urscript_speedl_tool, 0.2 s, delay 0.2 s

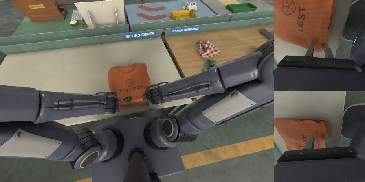R 69 568 269, -8 91 41, 17 41 -90, 32. L -133 569 230, -7 91 41, 16 41 -90, 32. Base. Camera 671, 0 88 48, 100 0 0

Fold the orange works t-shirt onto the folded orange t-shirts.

speedl(in_tool([0.018, -0.025, -0.093, -0.30, 0.01, 0.00]), a=5) # right
rq_move(180) # right
speedl(in_tool([-0.018, -0.026, -0.090, -0.30, 0.01, 0.00]), a=5) # left
rq_move(181) # left
set_base([0.000, 0.000, 0.00])
